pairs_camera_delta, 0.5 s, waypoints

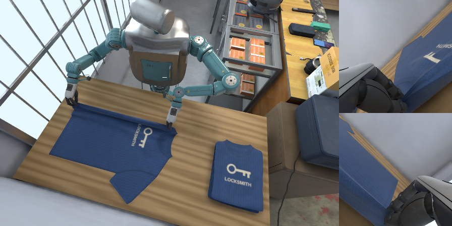R -602 -58 1126, -10 69 72, -22 69 -69, 0, tips 15 35 125, 22 51 126, 5 51 126. L -1 84 1075, -10 69 72, 22 -69 69, 1, tips 16 -35 125, 22 -51 126, 7 -52 126. Base. Camera 1045, 4 -49 -87

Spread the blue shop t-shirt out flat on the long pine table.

R: position x=+9 y=-18 z=+43 rotation rx=+0.1 ry=+0.0 rz=+0.0 grip=-1 thumb thumb_x=+6 thumb_y=+44 thumb_z=-24 index index_x=-4 index_y=-29 index_z=-16 middle middle_x=+0 middle_y=-15 middle_z=-9 | L: position x=+7 y=-19 z=+43 rotation rx=+0.0 ry=+0.1 rz=+0.0 grip=-1 thumb thumb_x=+5 thumb_y=-43 thumb_z=-23 index index_x=-4 index_y=+28 index_z=-15 middle middle_x=-2 middle_y=+15 middle_z=-8 | base forward=+0 left=+0 turn_left=+0.0
